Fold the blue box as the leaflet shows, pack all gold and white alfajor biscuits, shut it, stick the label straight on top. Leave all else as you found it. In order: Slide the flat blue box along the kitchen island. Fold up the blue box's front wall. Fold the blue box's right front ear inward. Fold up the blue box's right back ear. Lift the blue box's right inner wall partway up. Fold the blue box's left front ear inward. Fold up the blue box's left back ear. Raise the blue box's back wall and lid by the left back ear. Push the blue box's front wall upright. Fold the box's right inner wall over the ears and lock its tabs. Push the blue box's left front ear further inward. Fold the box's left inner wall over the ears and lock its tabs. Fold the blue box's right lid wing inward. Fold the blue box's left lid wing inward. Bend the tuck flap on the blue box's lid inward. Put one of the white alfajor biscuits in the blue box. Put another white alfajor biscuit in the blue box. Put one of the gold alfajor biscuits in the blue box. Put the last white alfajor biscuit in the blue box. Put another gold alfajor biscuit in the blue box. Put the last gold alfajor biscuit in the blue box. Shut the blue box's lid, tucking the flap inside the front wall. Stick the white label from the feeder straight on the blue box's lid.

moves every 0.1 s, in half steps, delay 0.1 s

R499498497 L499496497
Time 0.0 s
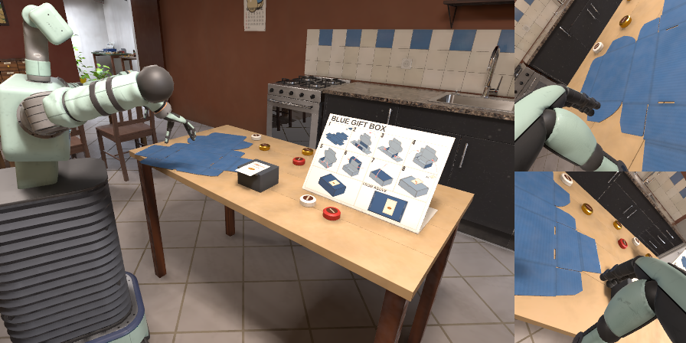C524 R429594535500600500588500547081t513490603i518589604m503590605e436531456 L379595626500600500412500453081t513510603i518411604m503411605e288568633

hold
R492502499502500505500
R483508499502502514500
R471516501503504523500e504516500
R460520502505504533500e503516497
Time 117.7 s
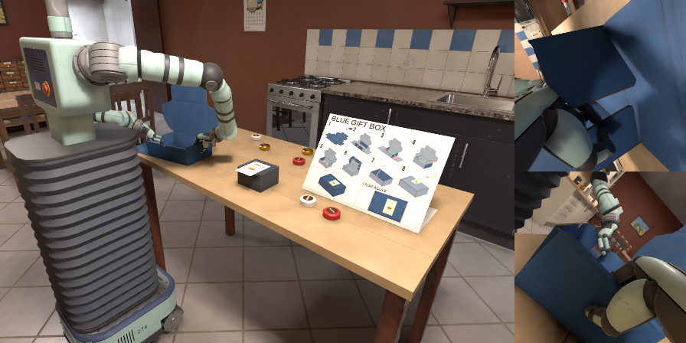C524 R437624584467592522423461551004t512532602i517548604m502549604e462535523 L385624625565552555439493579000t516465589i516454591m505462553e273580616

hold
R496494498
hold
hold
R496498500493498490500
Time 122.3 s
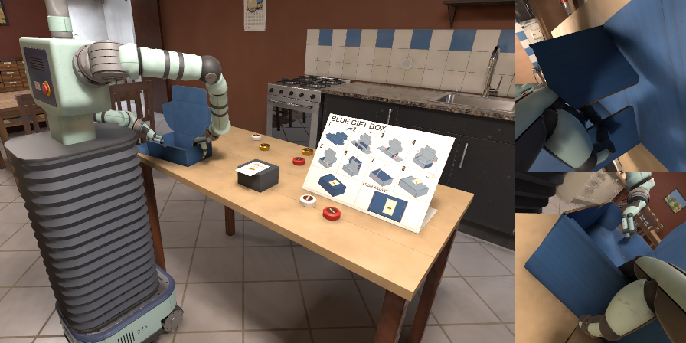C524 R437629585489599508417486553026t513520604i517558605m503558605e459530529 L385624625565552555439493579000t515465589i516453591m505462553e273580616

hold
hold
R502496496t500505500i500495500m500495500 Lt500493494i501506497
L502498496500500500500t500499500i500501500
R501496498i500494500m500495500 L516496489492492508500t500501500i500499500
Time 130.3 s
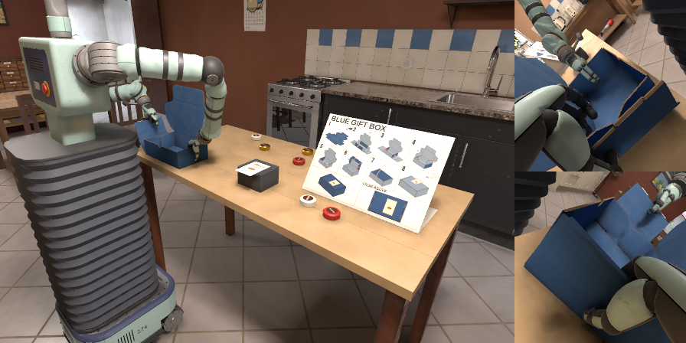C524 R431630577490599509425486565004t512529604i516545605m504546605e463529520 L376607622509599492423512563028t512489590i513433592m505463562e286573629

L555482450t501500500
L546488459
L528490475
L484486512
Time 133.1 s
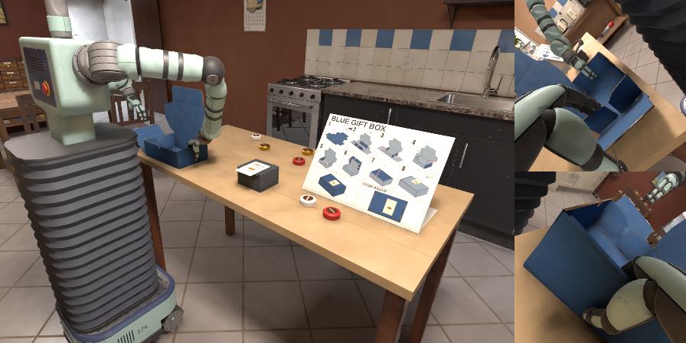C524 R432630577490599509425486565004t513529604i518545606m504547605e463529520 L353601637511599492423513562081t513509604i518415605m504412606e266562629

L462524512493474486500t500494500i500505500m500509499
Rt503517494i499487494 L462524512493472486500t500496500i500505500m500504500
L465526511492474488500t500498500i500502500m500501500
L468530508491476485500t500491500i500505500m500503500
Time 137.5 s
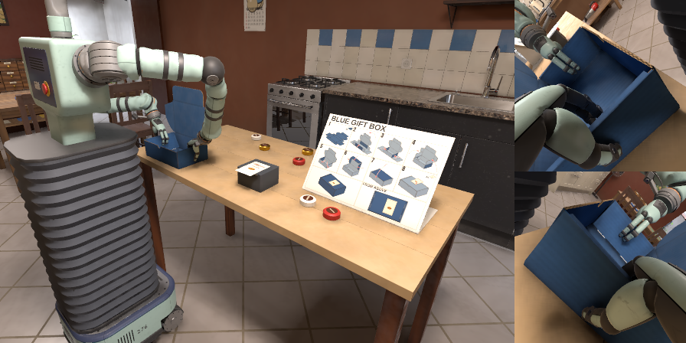C524 R432630577489599509425486565004t514530604i518546606m504547605e463530520 L385624614498600502424497565028t513479604i518439605m504437605e298580625

L495504502501500503500t500497499i500505499m500503500
L494504504501500503500t500497499m500503500
L494502504501500503500t500498500
Lt500498500i500504500m500502500
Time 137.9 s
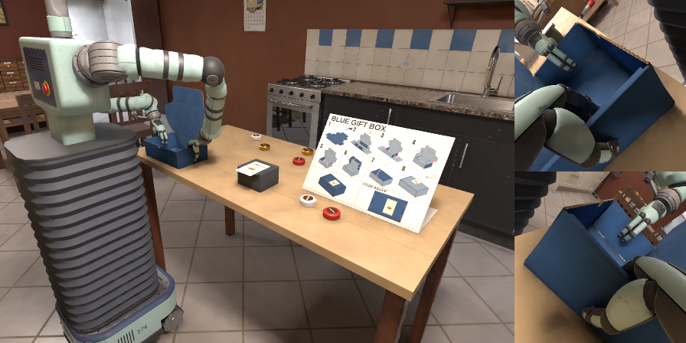C524 R432630577489599509425486565004t514529604i519546605m504547605e463530520 L385625615496600503424495565023t513475603i518441605m504440605e298580625

Lt500497500i500505500
R498498499 L498498499
Li500506499m500503499
Lt500495498i500508498m500505499
R498498499 Lt500493498m500505499
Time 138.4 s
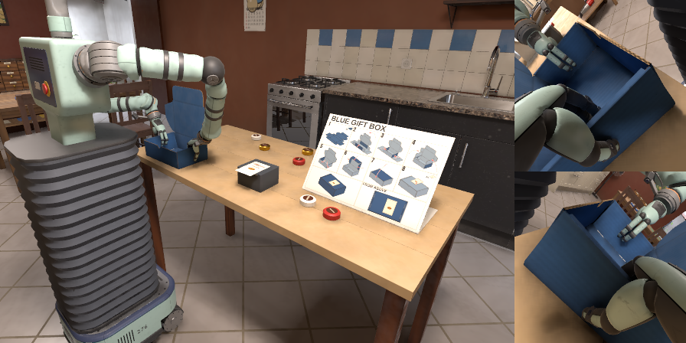C524 R431630577489599509425486565004t514529604i519546605m504547605e463530520 L385625615495600503424494565020t513474603i518442605m504441605e298579625

Lt501492497i499508498
Lt501491497i499509498
L497500503t501490497m500505499
Lt501489497i500510498
L494502504502500501500t501488497i500511498
Lt501488496i500512497m500506498
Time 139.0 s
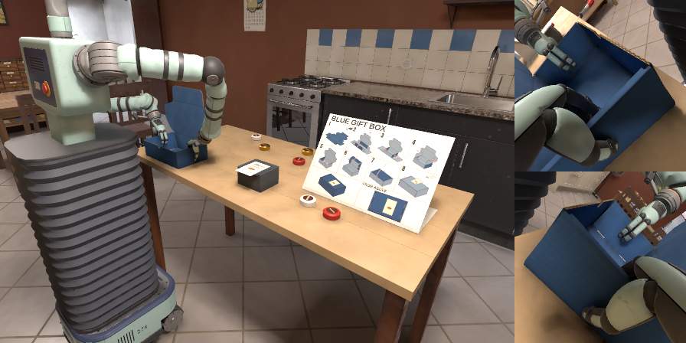C524 R431630577490599509425486565004t514530604i519546605m504547605e463530520 L385625615495600504424494565018t513473603i518442605m504442605e298579625

hold
Lt501487495i499513496m500507498
Lt501486495i499514496
Lt501485494m500508498
Lt502484494i499515496
Rt502516494i498486494 L499498502494500493500t502483493i499515495
L502494501486500483500t502482493i499516495m500509497
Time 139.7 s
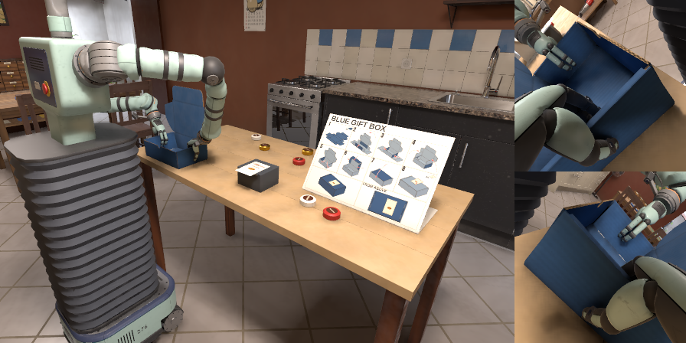C524 R431630577489599509425486565004t514530604i519546606m504547605e463530520 L384625615495600504424494565017t513472603i518443605m503442605e298579625

L501492503480500476500t502480492
Ri496485493m500495498 L497490503479500473500t502477491i500517495m500509497
L491492505477500472500t503476490i500518494m500509497
L491496505477500472500t503475489i499519493m501510497
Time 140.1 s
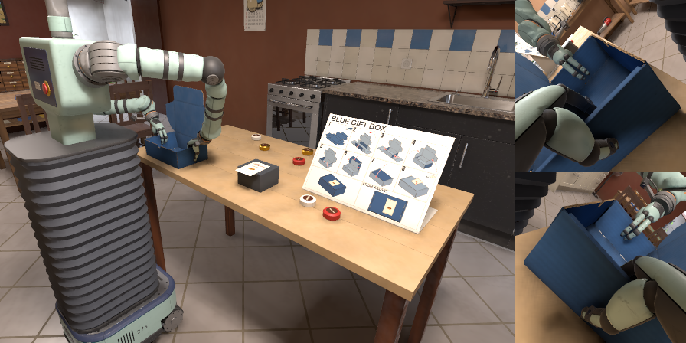C524 R431630577490599509425486565004t515529604i521545605m504547605e463529520 L385624615511599490425515564015t513472603i518445605m503444605e293582622

L493496506480500476500
L494496504483498479500i499522491m501513495
L495496502489498486500
Lt503477489i499524490m500514494
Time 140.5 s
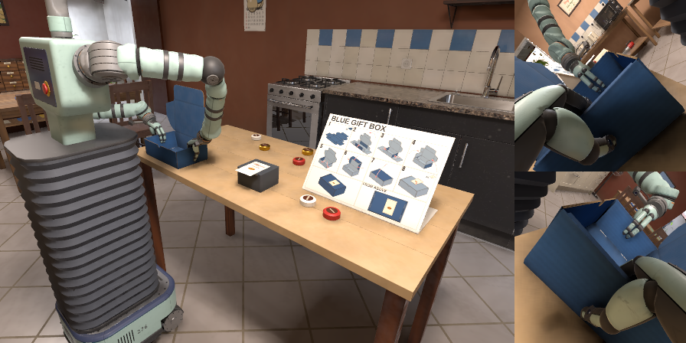C524 R431630577490599509425486565004t515529604i522545605m504546605e463529520 L384624616529592476430538560013t513469602i518444606m504443606e289585617

hold
Lt502477488
Lt503476487
Lt503475486
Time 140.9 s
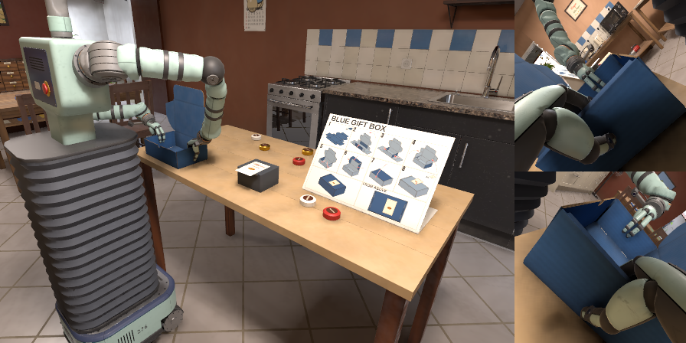C524 R431630577490599509425486565004t515529604i522545605m504546605e463529520 L384623616531591474430541559006t514467602i520449605m504448605e289585616

hold
L501498498506502507500t503474485i496520490m500509495
L502500496515502520500
L502504495520500524500
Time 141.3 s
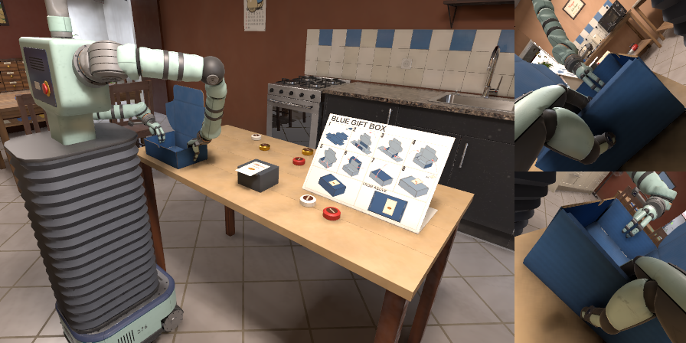C524 R431630577490599509425486565004t515529604i522545605m504546605e463529520 L384624616528593476429537560005t514466601i520450604m504449604e289585617

L502508495523500523500t504473485i497522490m500511496
L504508495521500522500
L504510495520500524500
L503512497517500521500t504471484
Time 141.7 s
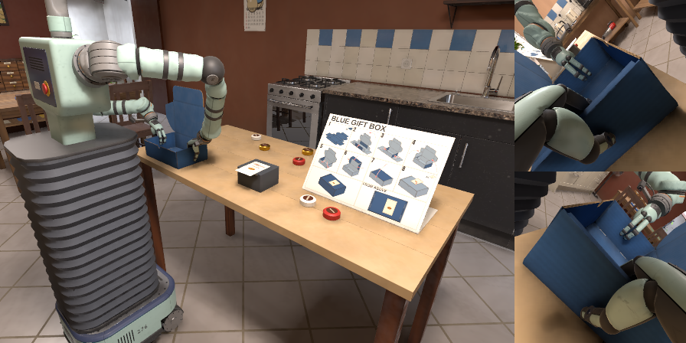C524 R431630577490599509425486565004t515529604i522545605m504546605e463529520 L384625616511599491425514564003t513467602i517451604m503450603e293581623

L500514500510500511500
L499512502500500500500
L497508503491500492500
L497506503491500492500
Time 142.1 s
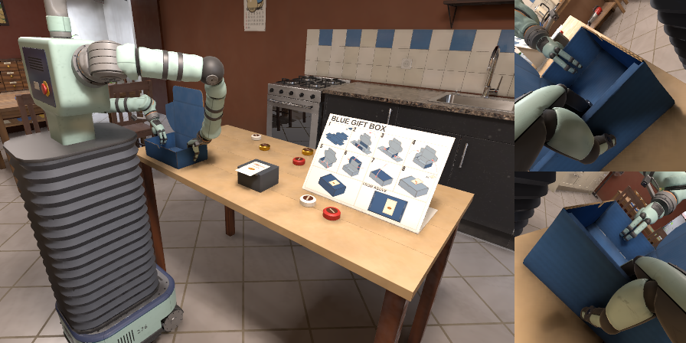C524 R431630577490599509425486565004t515529604i522545605m504546605e463530520 L384625616503600498424503565003t513468602i516452604m503451603e295579625

hold
hold
Rt500511497i496489496m500497499 L501506503499502497500t503479490i500514493m501506497
Rt500503499i499498499m500499499 L503506503497502497500t501495498i500503499m500502499
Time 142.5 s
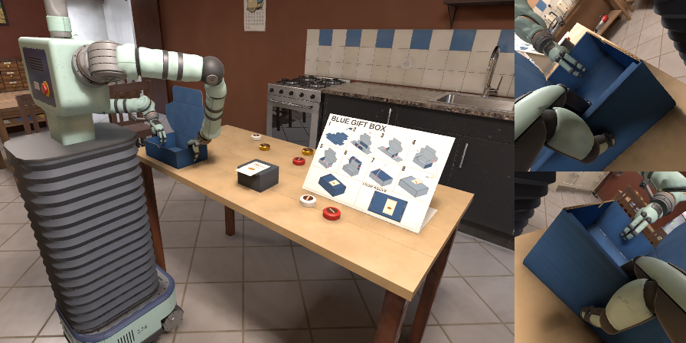C524 R431630577490599509425486565004t515529604i522545605m504546605e463530520 L384625616507600494424509565003t513467602i516452604m503451604e294580624

Rt500499500i500501500m500501500 L501510503495502496500t500501500i500499500m500499500
Rt500499500i501502500m500502500 L499512502494500493500t500501500i501499500m500499500
Rt500498500i501502500m500502500 L499520502494500493500t500501500i500498500m500498500e498518479
Rt500498500i501502500m500503500 L497524501494500493500t500502500i500498500m500498500
